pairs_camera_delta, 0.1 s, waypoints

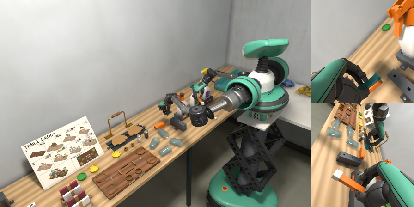R 340 -40 1732, 5 81 59, -94 23 -24, 9, tips 15 35 124, 24 59 125, 7 60 125, -10 43 56, -22 42 51. L 84 72 1676, 7 85 52, 51 42 -75, 9, tips 16 -33 124, 24 -58 125, 7 -56 125, -10 -43 56, -22 -42 51. Base. Camera 1100, -7 -85 -52

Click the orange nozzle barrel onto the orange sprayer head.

R: position x=-51 y=-70 z=-25 rotation rx=+0.2 ry=+24.8 rz=+15.8 grip=-9 thumb thumb_x=+4 thumb_y=+28 thumb_z=-13 index index_x=-3 index_y=-15 index_z=-6 middle middle_x=-1 middle_y=-13 middle_z=-6 ring ring_x=+0 ring_y=+1 ring_z=+0 little little_x=+0 little_y=+0 little_z=+0 | L: position x=+0 y=+0 z=+0 rotation rx=+0.0 ry=-0.3 rz=+0.0 grip=-9 thumb thumb_x=+1 thumb_y=-16 thumb_z=-6 index index_x=-2 index_y=+7 index_z=-2 middle middle_x=-1 middle_y=+9 middle_z=-4 ring ring_x=+0 ring_y=+1 ring_z=+0 little little_x=+1 little_y=+0 little_z=+0 | base forward=+0 left=+0 turn_left=+0.0
